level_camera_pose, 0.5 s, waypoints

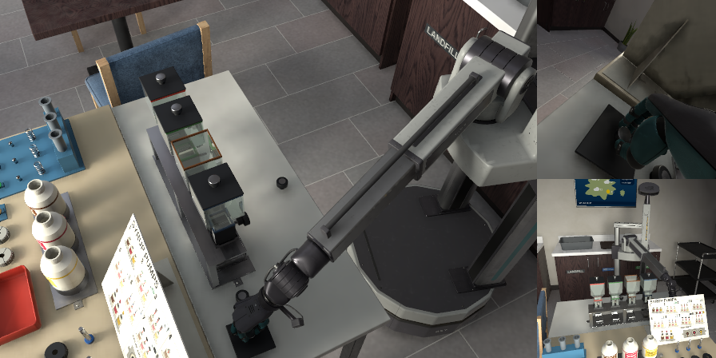R -55 1286 465, 0 100 0, -93 0 -36, 18, tips 16 32 121, 25 65 123, 6 65 122, -8 30 73, -17 31 65. Base. Camera 1322, -1 80 60, 100 1 0
R486821366500600500407500464018t500500500i500500500m500500500r500500500l500500500 B500500500

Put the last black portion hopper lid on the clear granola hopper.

R486815366500600500407500464003t501515495i498492498m500492497r500498493l501499495
